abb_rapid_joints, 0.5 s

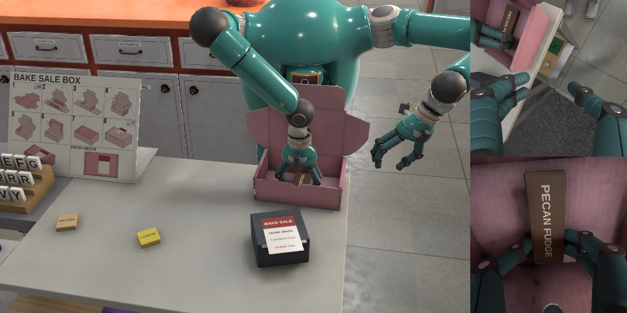R joints 138 41 -125 108 108 -44 7, 450 -62 780, 0 1 -100, 30 95 1, 40, tips 0 -30 145, 12 28 146, -12 27 146. L joints 108 72 -78 98 119 -72 -37, 510 152 895, -12 -40 -91, -16 91 -38, 52, tips 0 35 146, 12 -33 147, -12 -34 146. Torso joints 389. Base. Camera 1506 -226 1600, -83 0 -55, 3 100 -5
T_ROB_R: MoveAbsJ [137.8,41.2,-125.3,108.4,107.6,-44.4,6.6], vmax, fine, tool0;
T_ROB_R: g_MoveTo 39.9;
T_ROB_R: Set_thumb [0.0,-29.5,145.0];
T_ROB_R: Set_index [11.5,27.7,146.3];
T_ROB_R: Set_middle [-11.5,27.3,146.1];
T_ROB_L: MoveAbsJ [107.8,72.3,-77.9,97.5,118.8,-72.5,-37.2], vmax, fine, tool0;
T_ROB_L: g_MoveTo 51.9;
T_ROB_L: Set_thumb [0.0,35.2,145.9];
T_ROB_L: Set_index [11.5,-33.5,146.5];
T_ROB_L: Set_middle [-11.5,-34.1,146.5];
Set_torso [389.0];
Set_base [0.0,0.0,0.0];

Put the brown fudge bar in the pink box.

T_ROB_R: MoveAbsJ [139.6,43.0,-123.8,109.3,109.4,-46.8,5.4], vmax, fine, tool0;
T_ROB_R: g_MoveTo 50.8;
T_ROB_R: Set_thumb [0.0,-35.1,145.2];
T_ROB_R: Set_index [11.5,33.8,146.4];
T_ROB_R: Set_middle [-11.5,33.4,146.3];
T_ROB_L: g_MoveTo 52.0;
T_ROB_L: Set_index [11.5,-33.8,146.6];
T_ROB_L: Set_middle [-11.5,-34.0,146.2];
Set_base [0.0,0.1,0.0];
